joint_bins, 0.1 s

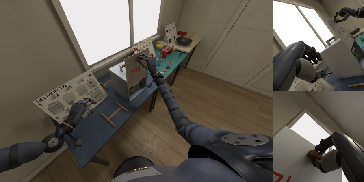R joints 26 16 -5 78 -22 38 52, 690 -207 409, 86 51 4, -4 -1 100, 11, tips 15 32 124, 24 58 125, 6 57 125, -11 43 56, -22 42 51. L joints 72 68 -116 127 -66 -42 131, 478 144 272, 63 -44 -64, -52 37 -77, 22, tips 15 -28 124, 21 -66 125, 4 -65 125, -13 -65 121, -27 -67 109. Torso joints 784. Base. Head -16 48. Camera 126 -22 733, 64 -18 -74, -28 -96 0

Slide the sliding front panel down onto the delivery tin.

127 125 129 118 129 138 123 0 128 128 128 128 128 128 128 128 128 128 128 128 128 128 128 128 128 128 128 128 128 128 60 128 128 128 128 128 128 128 128 128 128 128 128 128 128 128 128 128 128 128 128 128
